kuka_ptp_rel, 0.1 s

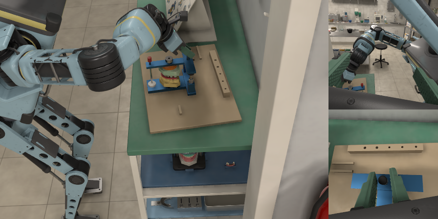R joints 136 32 -107 112 66 -61 -109, 573 -80 149, 60 20 -78, 32 -95 0, 23. L joints 87 38 -1 111 -47 82 -25, 372 193 448, -14 -99 -7, -97 15 -18, 110. Torso joints 405. Camera 514 -1193 990, -3 71 -70, 100 -3 -6

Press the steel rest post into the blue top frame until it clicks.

R: PTP_REL {A1 1.26, A2 0.61, A3 0.97, A4 0.35, A5 1.54, A6 -0.75, A7 -0.85}
